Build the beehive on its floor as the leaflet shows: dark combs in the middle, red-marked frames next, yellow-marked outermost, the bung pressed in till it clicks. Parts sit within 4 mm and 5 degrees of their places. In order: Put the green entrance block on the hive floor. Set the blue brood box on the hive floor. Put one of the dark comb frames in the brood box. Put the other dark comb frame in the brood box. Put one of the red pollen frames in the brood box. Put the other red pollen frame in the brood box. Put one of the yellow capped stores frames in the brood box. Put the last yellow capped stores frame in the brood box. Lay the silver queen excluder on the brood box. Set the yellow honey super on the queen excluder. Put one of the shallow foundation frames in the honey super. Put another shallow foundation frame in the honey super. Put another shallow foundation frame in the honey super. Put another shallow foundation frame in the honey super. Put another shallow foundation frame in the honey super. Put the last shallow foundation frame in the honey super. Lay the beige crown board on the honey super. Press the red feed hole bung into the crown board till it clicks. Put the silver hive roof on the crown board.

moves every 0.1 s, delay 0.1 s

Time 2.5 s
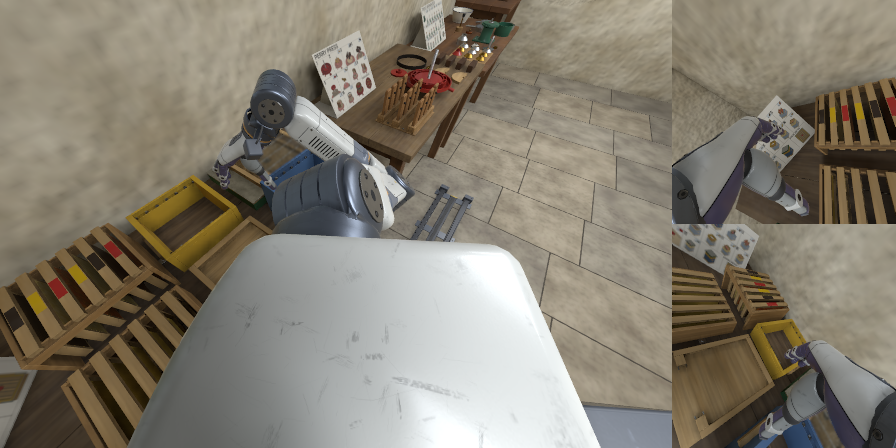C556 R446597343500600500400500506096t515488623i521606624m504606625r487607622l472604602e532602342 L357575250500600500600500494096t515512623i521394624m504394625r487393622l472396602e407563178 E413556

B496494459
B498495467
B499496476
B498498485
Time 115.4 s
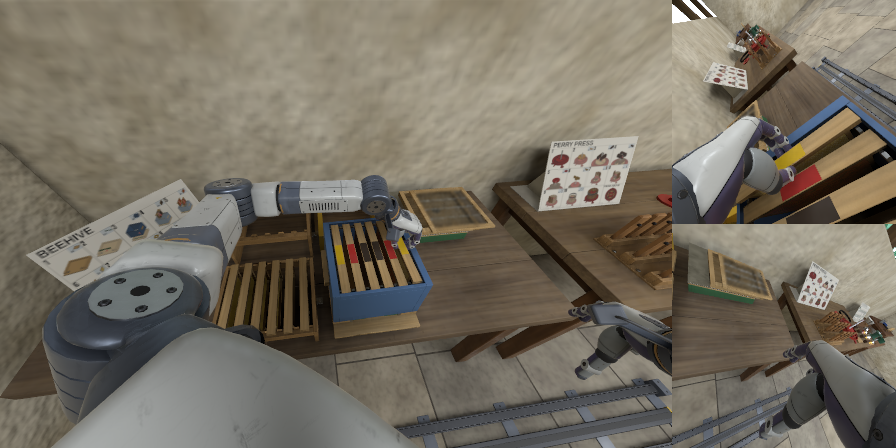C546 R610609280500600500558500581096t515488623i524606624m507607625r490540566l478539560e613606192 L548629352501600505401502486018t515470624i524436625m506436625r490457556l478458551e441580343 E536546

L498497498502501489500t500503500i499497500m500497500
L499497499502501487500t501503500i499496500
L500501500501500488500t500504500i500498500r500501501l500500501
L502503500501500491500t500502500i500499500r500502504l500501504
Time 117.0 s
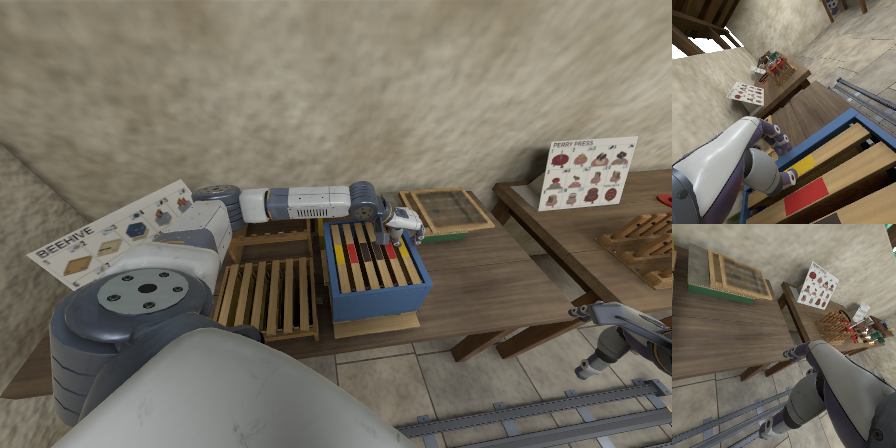C546 R610609280500600500558500581096t515488623i524606624m507607625r490540566l478539560e613606193 L550625352521597508403522487027t515474624i524433625m507432625r490460565l478461559e435583341 E536546

L501487500498492504500l500500501
L501488500497488505500
L501487500496486506500
L502486501496484506500
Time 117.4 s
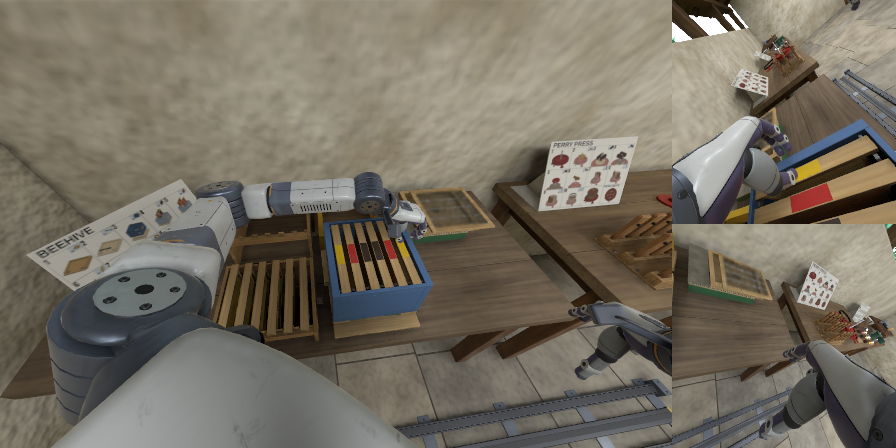C546 R610609280500600500558500581096t515488623i524606624m507607625r490540566l478539560e613606193 L550620352514599506405515473027t515474624i524433625m507432625r490460566l478461560e437582342 E536546

L502486501496484507500
L501487500496485507500
L501488500496487506500e516492505
L501491500497490504500e512492504
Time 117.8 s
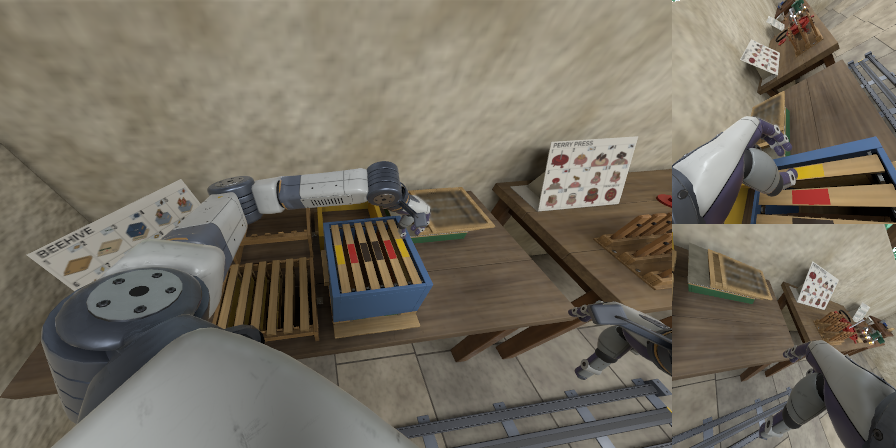C546 R610609280500600500558500581096t515488623i524606624m507607625r490540566l478539560e613606193 L551615353505600503411506455027t515474624i524433625m507432625r490460566l478461560e444580344 E536546

L501494500498493503500
L500498500
hold
hold
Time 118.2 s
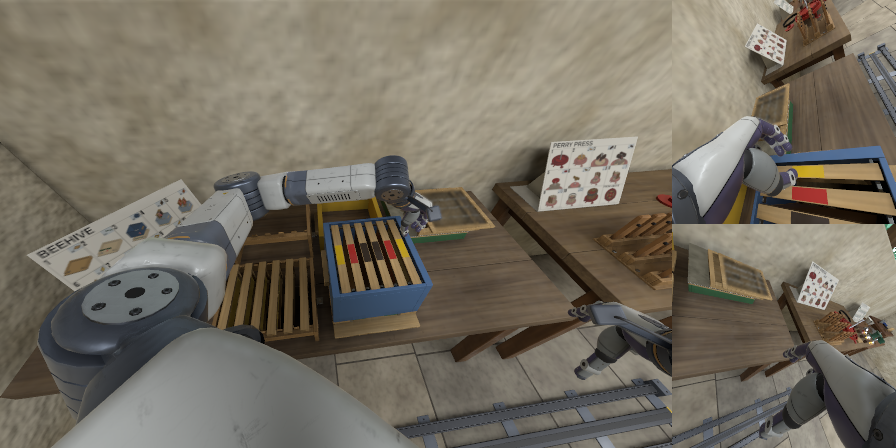C546 R610609280500600500558500581096t515488623i524606624m507607625r490540566l478539560e613606193 L551612352500600500416500445027t515474624i524433625m507432625r490460566l478461560e448578345 E536546

L500500500
hold
hold
L500501501
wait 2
L500500500
hold
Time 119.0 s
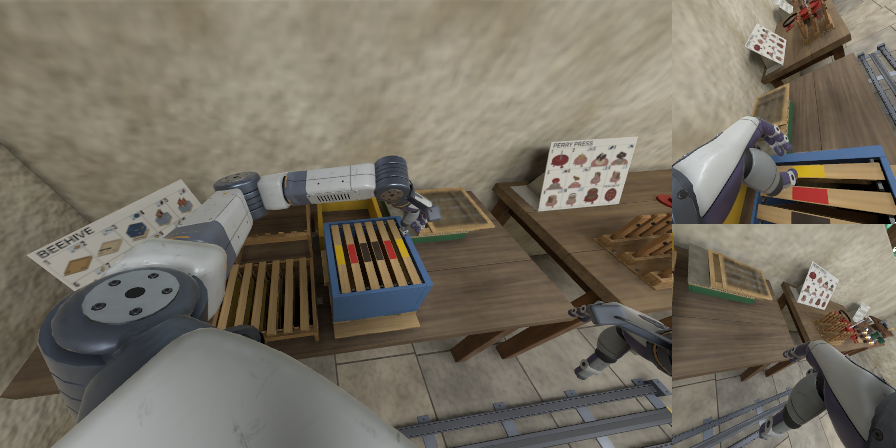C546 R610609280500600500558500581096t515488623i524606624m507607625r490540566l478539560e613606193 L551613353500600500416500445027t515474624i524433625m507432625r490460566l478461560e448578345 E536546

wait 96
Lt502500500i500497500
Lt522492499i501485501m500490503r500501504
Lt544471488i502458495m500469504r499496528l500501510
Lt547452472i502438480m499439494r495459553l494483537
Lt526442459i501447475m498431477r490407534l483441540
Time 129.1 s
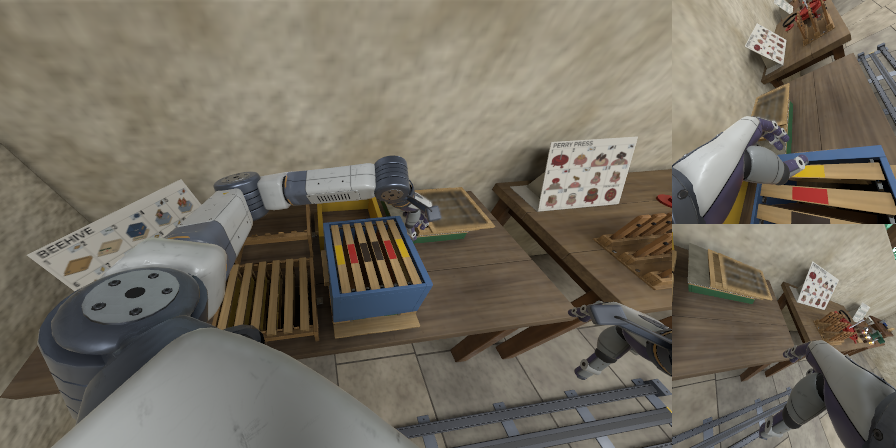C546 R610609280500600500558500581096t515488623i524606624m507607625r490540566l478539560e613606193 L551613353500600500416500445033t539465623i525414626m507419629r491461575l478461562e448578345 E536546

Lt498449460i500469479m498454477r493403501l478421513
Lt487468474i500488489m499480485r498438478l485439489
Lt493488489l496480490
Lt496500502i501504504m499514510r501501500l501496497
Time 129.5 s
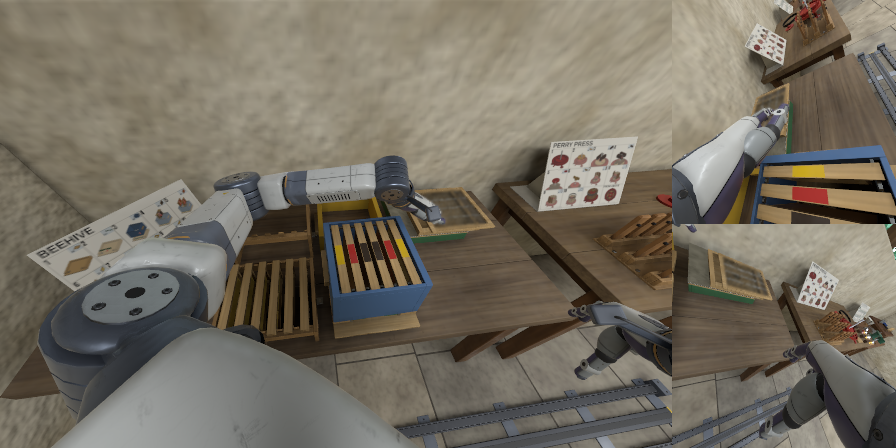C546 R610609280500600500558500581096t515488623i524606624m507607625r490540566l478539560e613606193 L551613353500600500416500445029t560399575i526359600m505351607r482358601l458384591e448578345 E536546

Lt495510513i502514513m500570518r503543521l503515510
Lt487516517i503521516m500603485r506592505l510552510
Lt479518514i502522515m501583448r507595459l517576481
Lt480514508m500537443r505557441l515557456
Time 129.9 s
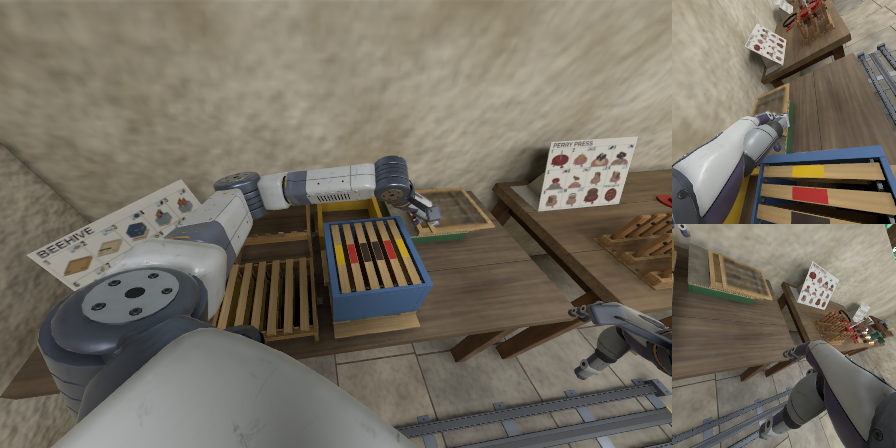C546 R610609280500600500558500581096t515488623i524606624m507607625r490540566l478539560e613606193 L551613353500600500416500445000t553407587i529372611m505423623r485406621l463405603e448578345 E536546

Lt487507503i500509504l510523456
Lt495503500i499506502m500500490l503502481
Lt499502500m500500496r500499494l501500495
Ll500500497
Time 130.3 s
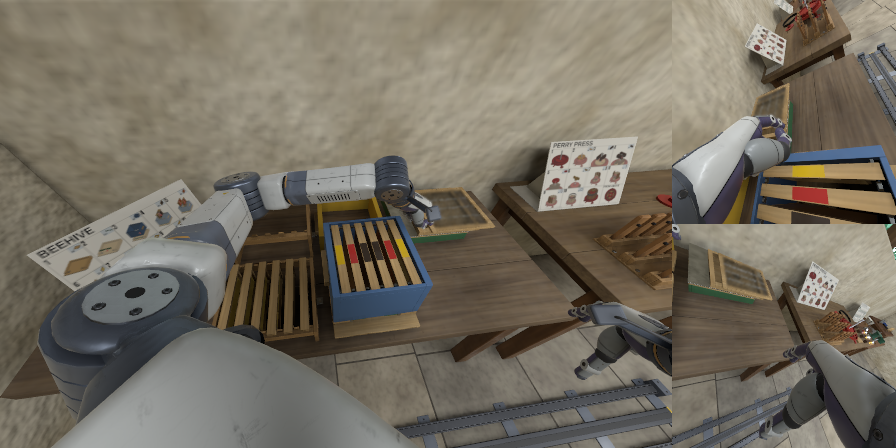C546 R610609280500600500558500581096t515488623i524606624m507607625r490540566l478539560e613606193 L551613353500600500416500445000t532420594i529389621m505460565r490463562l478463558e448578345 E536546

Ri499500500m499497500 Ll500500498
Ri497500500m498480498 Ll500500498
Ri494500499m498452483
Ri493500499m500445459
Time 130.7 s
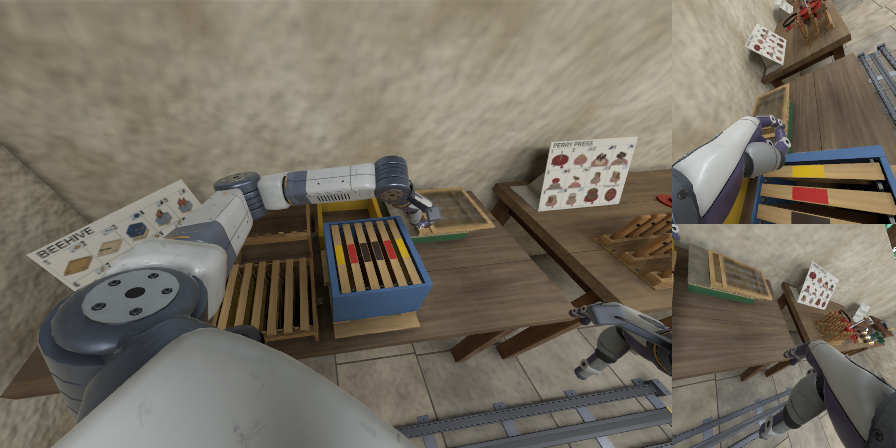C546 R610609280500600500558500581096t515488623i522606624m505592624r490540566l478539560e613606193 L551613353500600500416500445000t533422594i529390621m505460564r490462559l478463555e448578345 E536546

Rm502462455
Ri497503499m502486469
hold
Rm500499496
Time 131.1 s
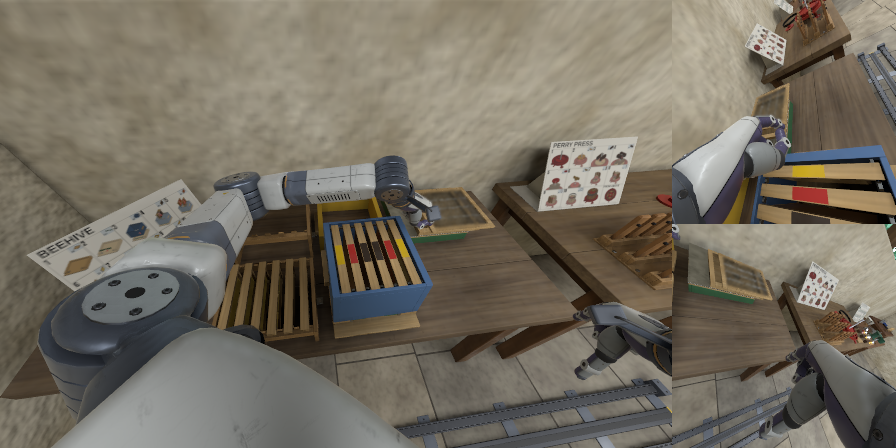C546 R610609280500600500558500581071t515488623i516604624m506544577r490540566l478539560e613606193 L551613353500600500416500445000t533422594i529390621m505460564r490462559l478463555e448578345 E536546

hold
Rm500500499
B502498502
B505494506
L501500500 B510489511
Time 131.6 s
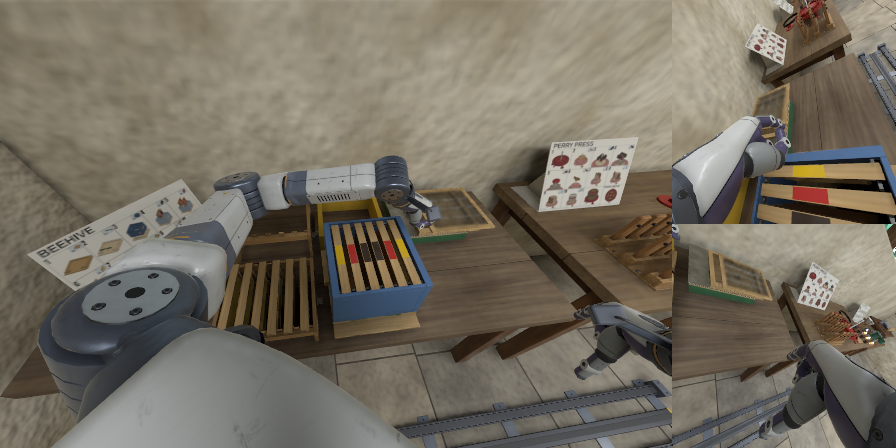C546 R611609280500600500558500581072t515488623i515606624m506543574r490540566l478539560e614606193 L551613353500600500416500445000t533422594i529390621m505460564r490462559l478463555e448578345 E536546

B515485516
B518479521
B522474526
B526469530
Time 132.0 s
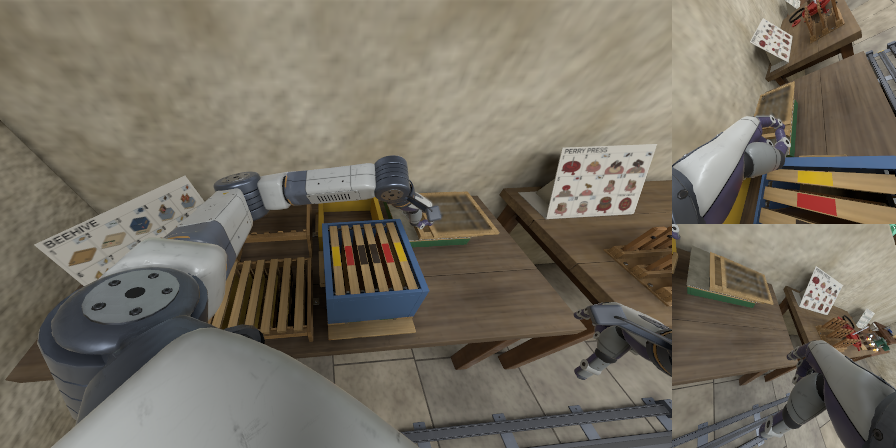C546 R611609280500600500558500581072t515488623i515606624m506543574r490540566l478539560e611606191 L551613352501600500416500445000t533422594i529390621m505460564r490462559l478463555e447578345 E536546

B529464534
B532459538
B533454541
B534450544
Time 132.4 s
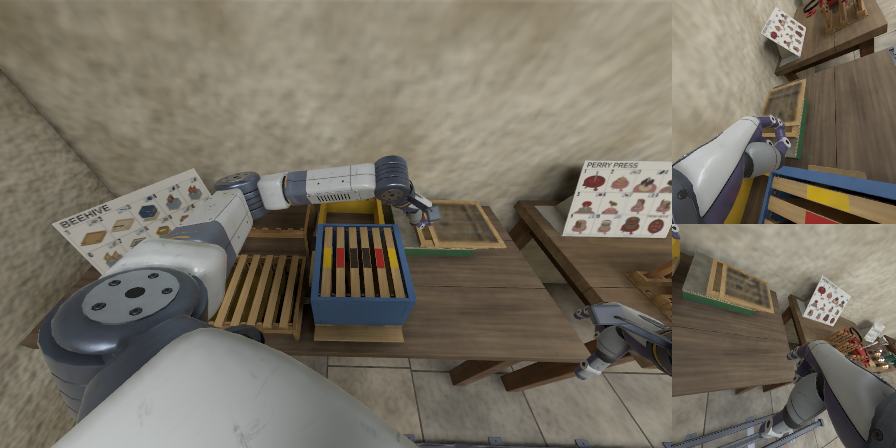C546 R611609280500600500558500581072t515488623i515606624m506543574r490540566l478539560e610606191 L551613353501600500416500445000t533422594i529390621m505460564r490462559l478463555e447578346 E536546

B535446546
B534442548
B533438550
B532436551
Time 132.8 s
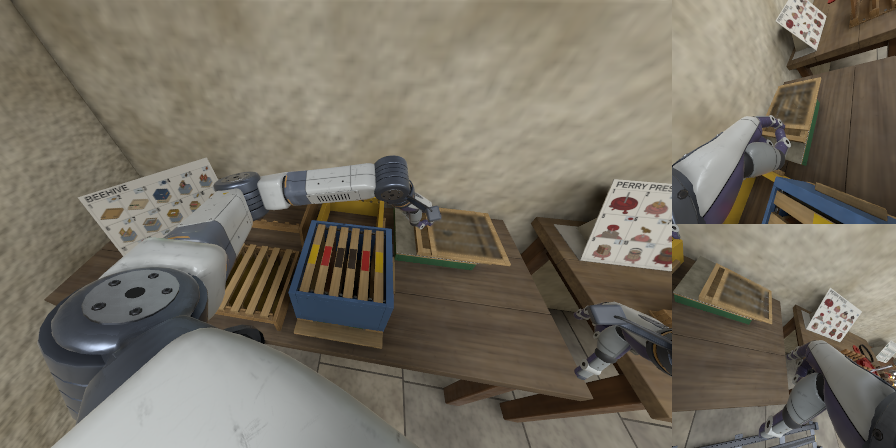C546 R611609280500600500558500581072t515488623i515606624m506543574r490540566l478539560e613606193 L551613353501600500416500445000t533422594i529390621m505460564r490462559l478463555e448578345 E536546

B530434551
B527433551
B524433551
B521433550
